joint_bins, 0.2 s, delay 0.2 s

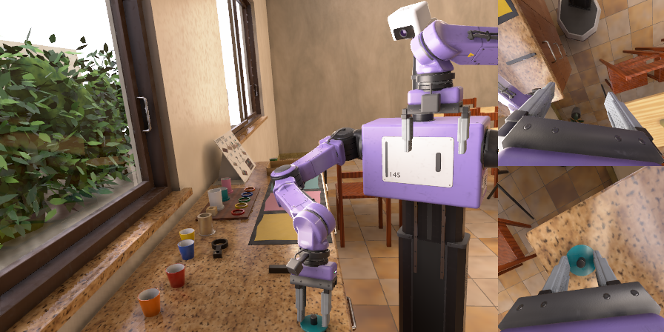R joints 75 22 101 71 -86 -93 -117, 638 -83 27, 25 6 -97, 24 -97 0, 45. L joints 147 32 69 96 96 121 -163, 411 107 375, 0 0 -100, 0 100 0, 94. Torso joints 789. Base. Camera 1218 272 543, -74 -63 -23, -63 77 -10

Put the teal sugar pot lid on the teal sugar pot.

128 128 128 128 128 128 128 109 128 128 128 128 128 128 128 255 128 128 128 128
